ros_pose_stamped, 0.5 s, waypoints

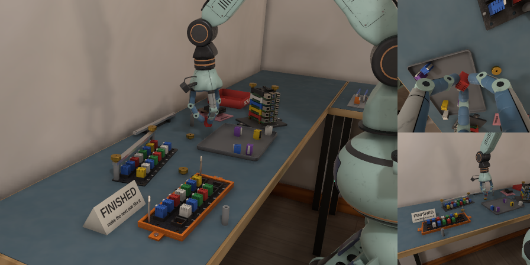R 445 39 94, -9 -7 -99, 72 -69 -1, 18, tips 0 -17 146, 15 8 146, -15 9 146. Base. Camera -42 1105 465, 41 -85 -34, -89 -45 5
pose: {position: {x: 0.4451, y: 0.0394, z: 0.0942}, orientation: {x: 0.917, y: 0.394, z: -0.054, w: 0.015}}
gripper: {position: 0.0182}
thumb: {thumb_x: 0.0000, thumb_y: -0.0166, thumb_z: 0.1465}
index: {index_x: 0.0149, index_y: 0.0085, index_z: 0.1464}
middle: {middle_x: -0.0151, middle_y: 0.0088, middle_z: 0.1462}
base: {forward: 0.0000, left: 0.0000, turn_left: 0.000}

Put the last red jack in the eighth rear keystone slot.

pose: {position: {x: 0.4087, y: 0.1265, z: 0.1098}, orientation: {x: 0.668, y: 0.744, z: -0.021, w: 0.007}}
gripper: {position: 0.0033}
thumb: {thumb_x: 0.0000, thumb_y: -0.0101, thumb_z: 0.1435}
index: {index_x: 0.0073, index_y: 0.0041, index_z: 0.1427}
middle: {middle_x: -0.0066, middle_y: 0.0043, middle_z: 0.1422}
base: {forward: -0.0003, left: -0.0002, turn_left: 0.000}
